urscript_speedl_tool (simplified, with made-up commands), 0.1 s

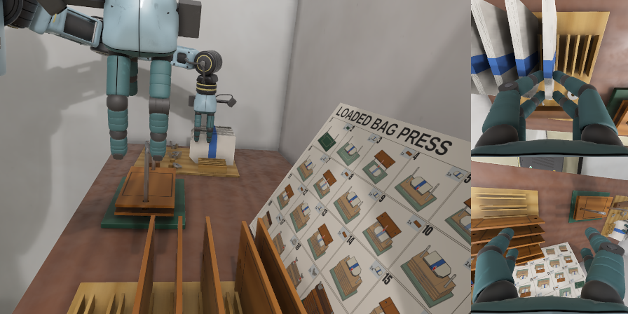R -97 68 385, -7 92 37, -17 -38 91, 106, tips 19 -61 131, 19 61 131, -19 61 131, -19 -62 131. L -78 239 1042, -1 100 10, 11 10 -99, 8, tips 19 11 132, 19 -13 132, -19 -13 132, -19 12 132. Base. Camera 333, 3 27 96, 100 -10 0

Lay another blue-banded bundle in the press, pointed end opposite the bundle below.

right: speedl(in_tool([-0.021, 0.056, 0.023, 0.00, 0.00, 0.00]), a=5)
right: rq_move(12)
right: set_thumb([0.000, 0.000, 0.000])
right: set_index([0.000, 0.000, 0.000])
right: set_middle([0.000, 0.000, 0.000])
right: set_ring([0.000, 0.000, 0.000])
left: speedl(in_tool([0.001, -0.001, -0.005, 0.00, 0.00, 0.00]), a=5)
left: rq_move(255)
left: set_thumb([0.000, -0.095, -0.048])
left: set_index([0.000, 0.136, -0.077])
left: set_middle([0.000, 0.110, -0.072])
left: set_ring([0.000, -0.111, -0.072])
set_base([0.000, 0.000, 0.00])
